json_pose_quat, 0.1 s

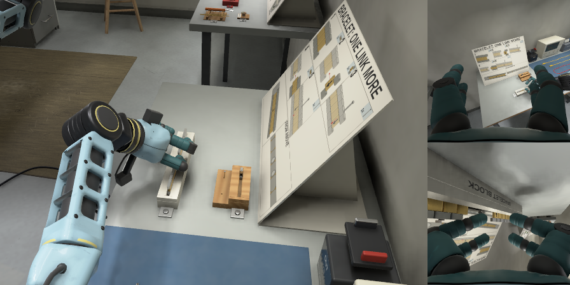R 481 92 42, 61 53 -59, -65 76 0, 29, tips 19 -23 109, 19 23 109, -19 23 109, -19 -23 109. L 386 309 393, 84 -46 -30, -51 -85 -15, 112, tips 19 66 131, 19 -66 131, -19 -66 131, -19 66 131. Base. Camera 461 -543 527, 11 79 -60, 99 -11 3
{"right": {"position": [0.481, 0.092, 0.042], "rotation": [0.426, -0.311, 0.835, 0.158], "gripper": 0.029, "thumb": [0.019, -0.023, 0.109], "index": [0.019, 0.023, 0.109], "middle": [-0.019, 0.023, 0.109], "ring": [-0.019, -0.023, 0.109]}, "left": {"position": [0.386, 0.309, 0.393], "rotation": [0.101, 0.763, -0.258, 0.585], "gripper": 0.112, "thumb": [0.019, 0.066, 0.131], "index": [0.019, -0.066, 0.131], "middle": [-0.019, -0.066, 0.131], "ring": [-0.019, 0.066, 0.131]}, "base": [0.000, 0.000, 0.000]}

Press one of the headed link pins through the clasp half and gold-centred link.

{"right": {"position": [0.481, 0.091, 0.042], "rotation": [0.426, -0.312, 0.834, 0.160], "gripper": 0.030, "thumb": [0.019, -0.024, 0.109], "index": [0.019, 0.022, 0.109]}, "left": {"position": [0.387, 0.309, 0.393], "rotation": [0.101, 0.762, -0.258, 0.585]}}
